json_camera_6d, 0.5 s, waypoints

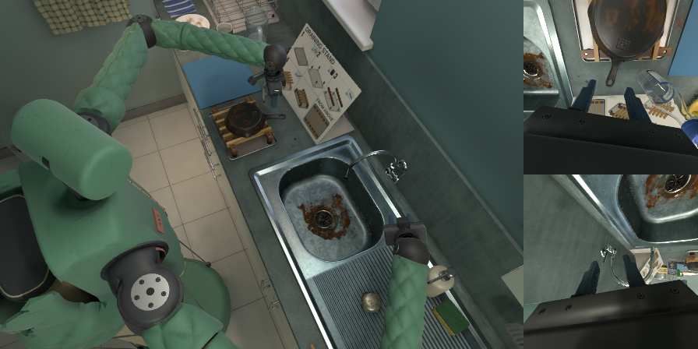R 434 139 1121, 22 -33 92, -95 14 28, 42. L 43 -298 1405, 0 49 87, -17 -86 48, 52. Base. Camera 2140, 0 -49 -87
{"right": {"position": [0.434, 0.139, 1.121], "rotation": [0.226, 0.932, 0.285, -0.949, 0.145, 0.280], "gripper": 0.042}, "left": {"position": [0.043, -0.298, 1.405], "rotation": [-0.986, 0.145, -0.079, -0.166, -0.861, 0.480], "gripper": 0.052}, "base": [0.000, 0.000, 0.000]}

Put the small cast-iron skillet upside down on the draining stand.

{"right": {"position": [0.434, 0.139, 1.121], "rotation": [0.226, 0.932, 0.285, -0.949, 0.144, 0.280], "gripper": 0.042}, "left": {"position": [0.043, -0.298, 1.407], "rotation": [-0.986, 0.147, -0.079, -0.167, -0.861, 0.481], "gripper": 0.052}, "base": [0.000, 0.000, 0.000]}
